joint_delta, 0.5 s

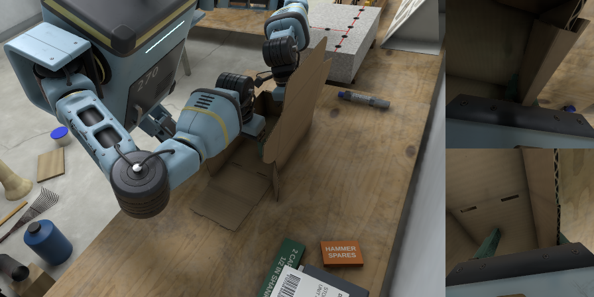R joints 105 28 -88 118 75 -86 6, 399 -51 16, 1 11 -99, -99 12 0, 84. L joints 107 34 -90 115 62 -84 77, 485 108 18, 27 -4 -96, 10 100 -1, 12. Torso joints 367. Base. Camera 726 -612 658, -42 58 -70, 87 47 -14

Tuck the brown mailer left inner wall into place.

R489500498480516508481499 L486501487496469517503499 T499 B500500500
